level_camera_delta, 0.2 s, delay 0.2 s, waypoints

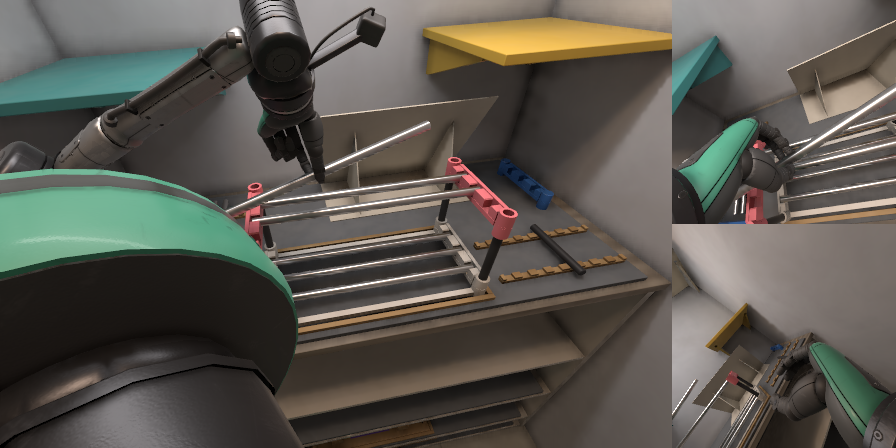R 392 369 35, -56 0 83, 83 0 56, 27, tips 15 26 124, 24 68 126, 6 68 126, -10 40 66, -21 40 59. L -42 231 411, 20 98 0, 38 -8 -92, 11, tips 15 -35 124, 23 -61 125, 7 -61 125, -10 -42 56, -22 -42 51. Base. Head 52 37. Camera 513, -3 63 77, 100 5 0

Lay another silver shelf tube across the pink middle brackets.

R500500500502500499500t500500500i500500500m501500500r500500500l499500499 L586527474502522520489t501490496i499506498m500505498r500500500l500500500 B500500500 E499500
